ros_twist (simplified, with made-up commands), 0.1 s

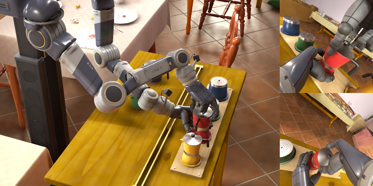R 587 -2 130, 0 -1 -100, 98 -22 0, 64, tips 16 6 124, 24 85 125, 7 86 125, -10 43 55, -22 42 51. L 586 1 43, 75 -46 -47, -53 -85 0, 75, tips 15 -2 124, 24 -92 125, 7 -92 125, -10 -40 66, -22 -39 59. Base. Camera 825 -1300 1159, -29 76 -59, 93 36 0

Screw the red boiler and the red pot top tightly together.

right_twist: {linear: {x: 0.002, y: 0.003, z: -0.002}, angular: {x: 0.03, y: 0.01, z: 1.91}}
right_gripper: {position: 0.049}
right_thumb: {thumb_x: 0.000, thumb_y: 0.000, thumb_z: 0.000}
right_index: {index_x: 0.000, index_y: 0.000, index_z: 0.000}
right_middle: {middle_x: 0.000, middle_y: 0.000, middle_z: 0.000}
right_ring: {ring_x: 0.000, ring_y: 0.000, ring_z: 0.000}
right_little: {little_x: 0.000, little_y: 0.000, little_z: 0.000}
left_twist: {linear: {x: 0.000, y: 0.000, z: 0.000}, angular: {x: 0.00, y: 0.00, z: 0.00}}
left_gripper: {position: 0.075}
left_thumb: {thumb_x: 0.000, thumb_y: 0.000, thumb_z: 0.000}
left_index: {index_x: 0.000, index_y: 0.000, index_z: 0.000}
left_middle: {middle_x: 0.000, middle_y: 0.000, middle_z: 0.000}
left_ring: {ring_x: 0.000, ring_y: 0.000, ring_z: 0.000}
left_little: {little_x: 0.000, little_y: 0.000, little_z: 0.000}
cmd_vel: {linear: {x: 0.000, y: 0.000}, angular: {z: 0.00}}
